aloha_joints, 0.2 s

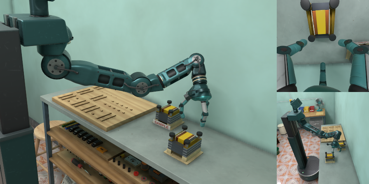R joints 26 67 51 -43 -111 -109, 567 -317 151, 0 0 -100, 44 90 0, 98, tips 0 -58 153, 49 28 153, -49 28 153. Torso joints 604. Base. Camera -315 -943 665, 61 71 -36, 77 -64 5
[0.454, 1.176, 0.885, -0.759, -1.935, -1.902, 0.66, 0.000, -0.058, 0.153, 0.049, 0.028, 0.153, -0.049, 0.028, 0.153, 0.604, 0.000, 0.000, 0.000]

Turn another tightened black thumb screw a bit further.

[0.382, 1.159, 1.014, -0.747, -1.932, -2.079, 0.70, 0.000, -0.061, 0.153, 0.052, 0.030, 0.152, -0.052, 0.030, 0.153, 0.604, 0.000, 0.000, 0.000]
